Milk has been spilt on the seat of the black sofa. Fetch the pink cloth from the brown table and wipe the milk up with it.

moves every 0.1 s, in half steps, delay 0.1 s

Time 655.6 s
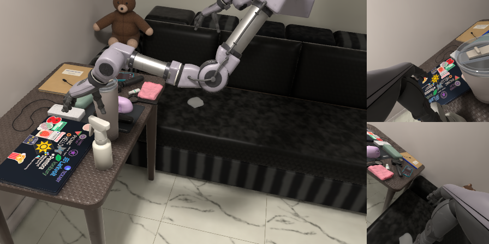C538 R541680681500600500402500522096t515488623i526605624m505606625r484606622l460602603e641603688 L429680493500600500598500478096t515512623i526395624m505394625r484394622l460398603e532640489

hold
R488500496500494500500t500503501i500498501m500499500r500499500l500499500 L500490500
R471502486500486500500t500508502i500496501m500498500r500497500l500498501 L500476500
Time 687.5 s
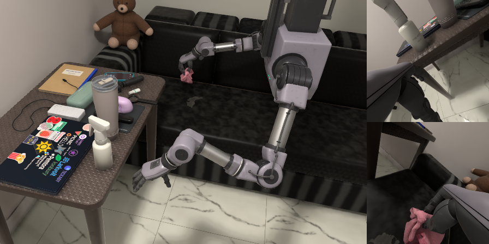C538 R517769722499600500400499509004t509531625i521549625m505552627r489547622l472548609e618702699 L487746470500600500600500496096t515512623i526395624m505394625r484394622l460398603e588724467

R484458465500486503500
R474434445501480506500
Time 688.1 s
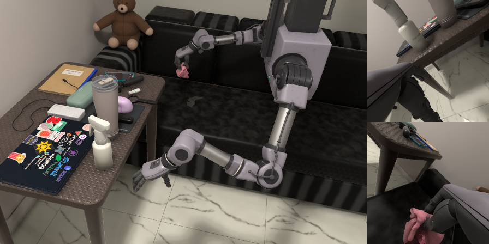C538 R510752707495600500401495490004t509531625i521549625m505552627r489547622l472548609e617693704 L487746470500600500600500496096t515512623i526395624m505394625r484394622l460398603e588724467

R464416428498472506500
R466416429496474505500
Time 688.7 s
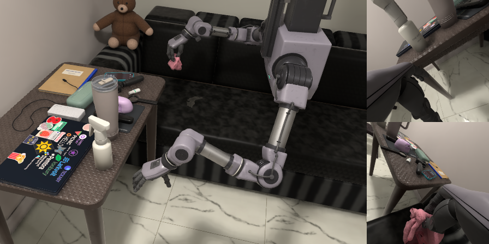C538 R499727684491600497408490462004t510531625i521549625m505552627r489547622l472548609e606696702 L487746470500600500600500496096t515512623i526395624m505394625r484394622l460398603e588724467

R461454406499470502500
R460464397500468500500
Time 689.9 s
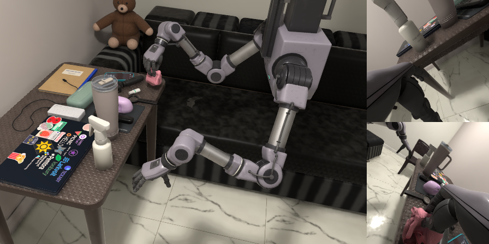C538 R476718621494599491449489415004t512532625i521550626m505552627r489546621l472548609e554718637 L487746470500600500600500496096t515512623i526395624m505394625r484394622l460398603e588724467

R490546473
R498550493502498501500
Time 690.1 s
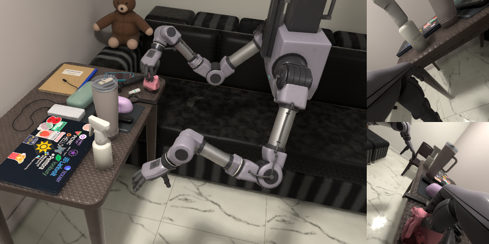C538 R474722615495599491453489412004t512532625i521550626m505552627r489546621l472548609e553717631 L487746470500600500600500496096t515512623i526395624m505394625r484394622l460398603e588724467

R501546498
R500536500
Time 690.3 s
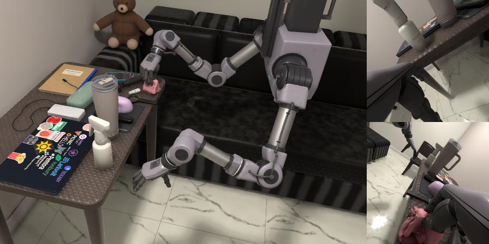C538 R474727615495599491453490412004t512532625i521550626m505552627r489546621l472548609e554718629 L487746470500600500600500496096t515512623i526395624m505394625r484394622l460398603e588724467

R500524500
R499512502
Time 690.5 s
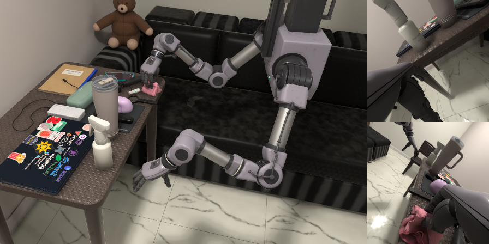C538 R474730615495599491453490412004t512532625i521550626m505552627r489546621l472548609e555720629 L487746470500600500600500496096t515512623i526395624m505394625r484394622l460398603e588724467

hold
hold
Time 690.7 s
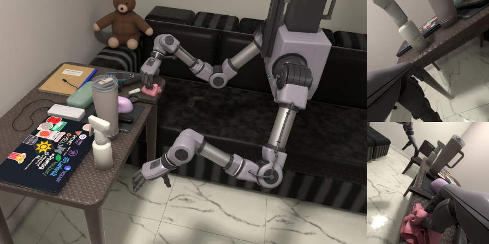C538 R474731615494599491453490412004t512532625i521550626m505552627r489546621l472548609e556720629 L487746470500600500600500496096t515512623i526395624m505394625r484394622l460398603e588724467

hold
Rt507538483i499482492m500488494r500499499l500502500
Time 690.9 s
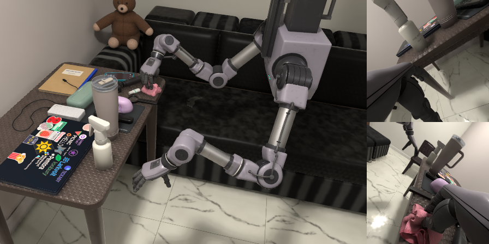C538 R474731615494599491453490412004t512532625i521550626m505552627r489546621l472548609e556720629 L487746470500600500600500496096t515512623i526395624m505394625r484394622l460398603e588724467

Rt504520492i500497498m500501497r499510501l498511501
Rt502498498i501515500m500514500r498521501l496520501
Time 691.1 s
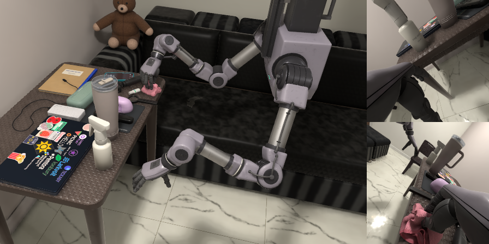C538 R474731615494599491453490412005t513532625i521551626m505552627r489547621l471550609e556720629 L487746470500600500600500496096t515512623i526395624m505394625r484394622l460398603e588724467

Rt502489500i502519500m500517499r498522502l496521500
Rt502485500i502518498m500514498r499513500l497512499
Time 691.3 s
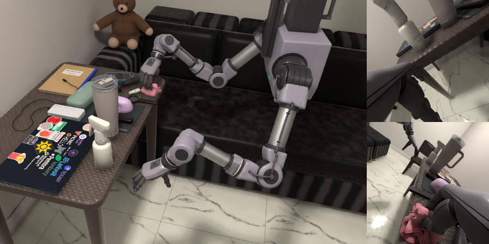C538 R474731615494599491453490412013t514533624i522560626m505562626r488561622l469563610e556720629 L487746470500600500600500496096t515512623i526395624m505394625r484394622l460398603e588724467

Rt501489500i501511499m500508499r499508499l499506499
Rt500497500i500503500
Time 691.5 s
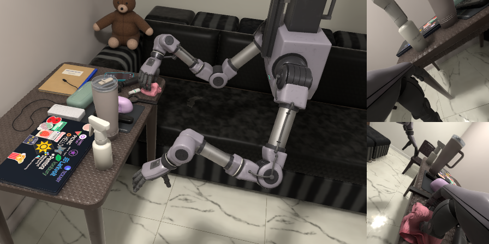C538 R474731615494599491453490412034t515522624i523571625m505571625r487569622l467571609e556720629 L487746470500600500600500496096t515512623i526395624m505394625r484394622l460398603e588724467

hold
R500494500t500498500i500501500m500503500r500504500l499503500
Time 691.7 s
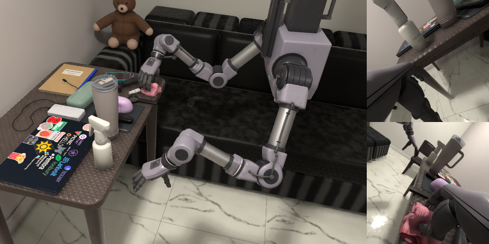C538 R474731615494599491453490412037t515521624i523573625m505572625r487572622l467572609e556720629 L487746470500600500600500496096t515512623i526395624m505394625r484394622l460398603e588724467

R500482500t500497500i500503500m500504500r500504500l499504500
R502466501i500502500m500502500r500502500
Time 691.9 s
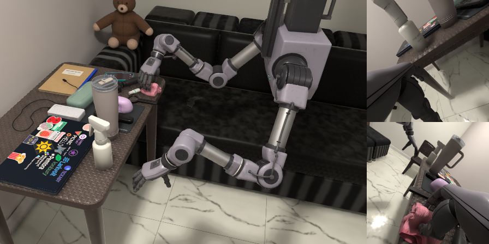C538 R474730615494599491453490412039t515520624i523574625m505574625r487574622l466574609e556720629 L487746470500600500600500496096t515512623i526395624m505394625r484394622l460398603e588724467

R502452501t500495500i500504500m500504500r500504500l499504500
R507448510498506499500t500497500i500503500m500502500r500503500
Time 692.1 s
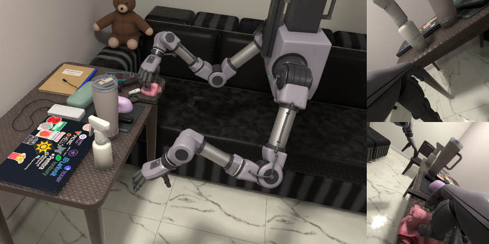C538 R474726615494599491453490412042t515518624i523575625m505576625r487576622l466576609e555719629 L487746470500600500600500496096t515512623i526395624m505394625r484394622l460398603e588724467

R515444526498514499500t500495500i501506500m500505500r500505500l499505500
R526454545500524500500t500498500i500502500m500502500r500502500l500502500
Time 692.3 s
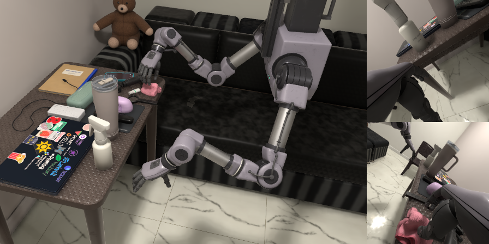C538 R475721616494599491451489413047t515515624i523578625m505578625r486578622l465579609e553718630 L487746470500600500600500496096t515512623i526395624m505394625r484394622l460398603e588724467

R536468559500532500500t500496500i500504500m500504500r500504500l499504500
R539482564500536500500t500498500i500502500m500502500r500502500l500501500
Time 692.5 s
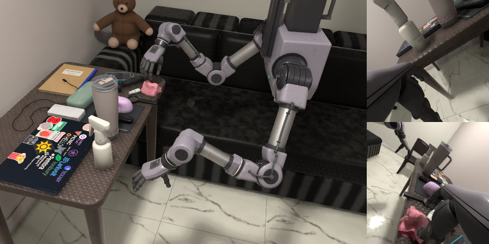C538 R478716621493599492443489418051t515514624i524580625m505580625r486580622l465581609e554718633 L487746470500600500600500496096t515512623i526395624m505394625r484394622l460398603e588724467

R540486567500538500500t500495500i500505500m500505500r500505500l499503500
R534488561498534499500t500498500i500502500m500502500r500502500
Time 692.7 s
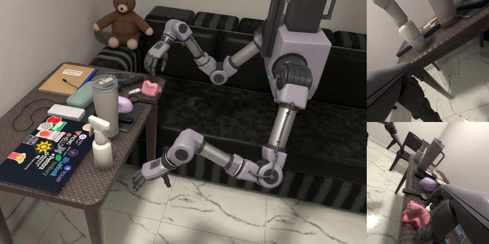C538 R482714628492599493433489427055t515512624i524582625m505582625r486582622l465582609e558721639 L487746470500600500600500496096t515512623i526395624m505394625r484394622l460398603e588724467

R529488552498528499500t500495500i500504500m500505500r500504500l499505500
R519492534500518500500t500493500i501506500m500507500r499507500l499503500
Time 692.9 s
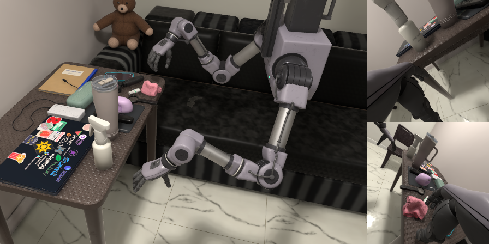C538 R485713635491599493424489435059t515510624i524584625m505584625r486584622l464585609e563723646 L487746470500600500600500496096t515512623i526395624m505394625r484394622l460398603e588724467

Rt500490500i501509500m500510500r499510500l499504499
Rt500489500i501510500m500510500r499511500l499507498
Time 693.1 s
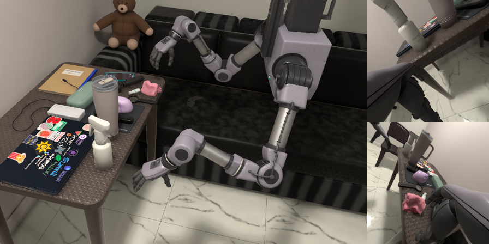C538 R487712638491599494421489440069t515505624i524589626m505589625r485589622l463587609e566723650 L487746470500600500600500496096t515512623i526395624m505394625r484394622l460398603e588724467

Rt500489500i501509500m500510500r499510500l498509497
R500500500t500490499i501510500m500510500r499510500l498510496
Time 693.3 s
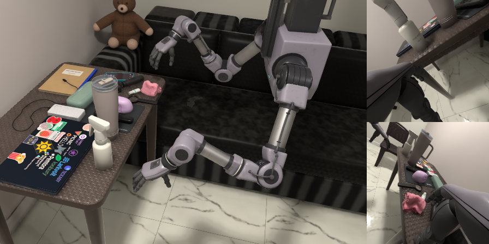C538 R487712638491599494421489440083t515497625i525595626m505596625r485596622l462593608e566723651 L487746470500600500600500496096t515512623i526395624m505394625r484394622l460398603e588724467

Rt500492498i501508499m500509500r499508500l498508496
hold
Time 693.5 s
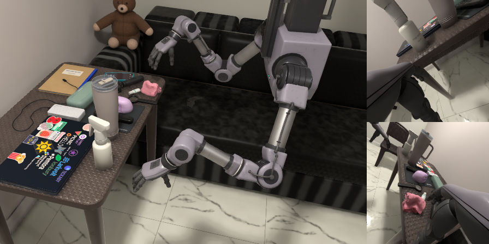C538 R487712638491599494421489440096t515491624i526602625m505603625r484603622l461598605e566723651 L487746470500600500600500496096t515512623i526395624m505394625r484394622l460398603e588724467

hold
hold
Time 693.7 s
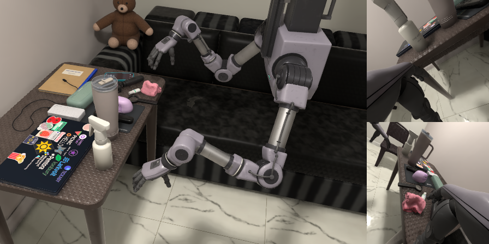C538 R487712638491599494421489440096t515488623i526605625m505606625r484606622l460602603e566723651 L487746470500600500600500496096t515512623i526395624m505394625r484394622l460398603e588724467

hold
hold
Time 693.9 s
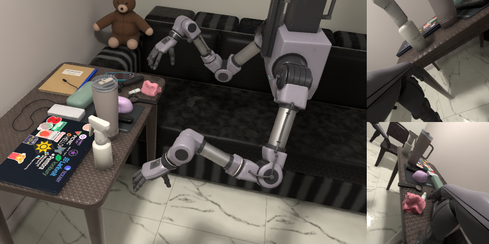C538 R487712638491599494421489440096t515488623i526605625m505606625r484606622l460602603e566723651 L487746470500600500600500496096t515512623i526395624m505394625r484394622l460398603e588724467

hold
hold
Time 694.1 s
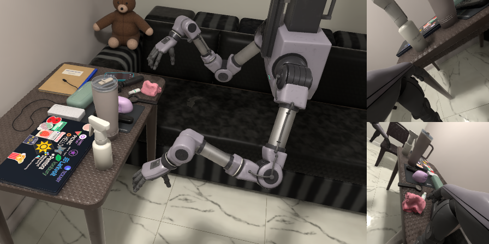C538 R487712638491599494421489440096t515488623i526605625m505606625r484606622l460602603e566723651 L487746470500600500600500496096t515512623i526395624m505394625r484394622l460398603e588724467

hold
hold
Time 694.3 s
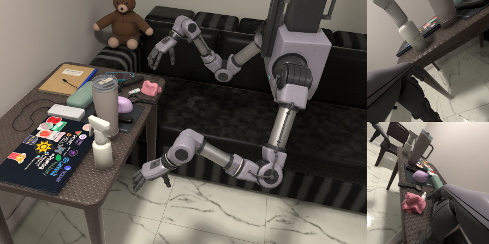C538 R487712638491599494421489440096t515488623i526605625m505606625r484606622l460602603e566723651 L487746470500600500600500496096t515512623i526395624m505394625r484394622l460398603e588724467

hold
hold
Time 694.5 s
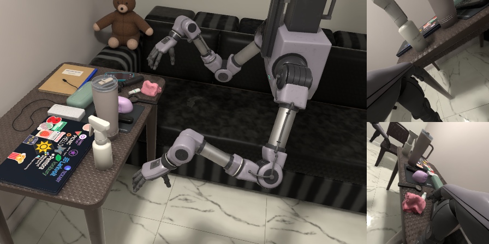C538 R487712638491599494421489440096t515488623i526605625m505606625r484606622l460602603e566723651 L487746470500600500600500496096t515512623i526395624m505394625r484394622l460398603e588724467

hold
hold
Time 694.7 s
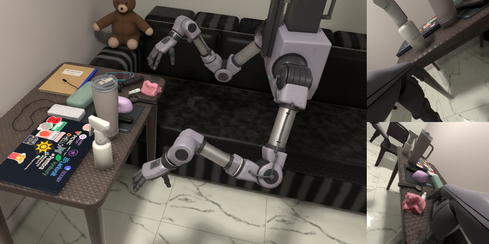C538 R487712638491599494421489440096t515488623i526605625m505606625r484606622l460602603e566723651 L487746470500600500600500496096t515512623i526395624m505394625r484394622l460398603e588724467

done
